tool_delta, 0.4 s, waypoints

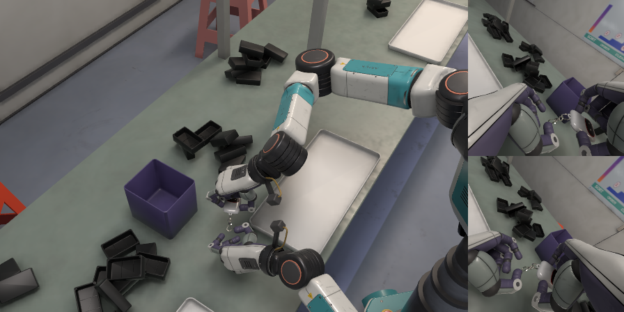R -7 882 631, 0 100 0, -99 0 16, 13, tips 17 25 104, 17 73 104, 7 33 70, -8 28 65, -16 31 57. L -16 912 588, -24 38 89, 92 -21 34, 7, tips 17 -29 104, 18 -66 105, 6 -36 87, -8 -31 78, -18 -32 70. Camera 1020, 0 74 67, 100 0 0

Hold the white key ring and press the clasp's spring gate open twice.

R500500500500500500488t500508498i501493497m500500500r500500499l501500501 L500504511500504500501t500500500i499500499m500500500r500500500l500500500
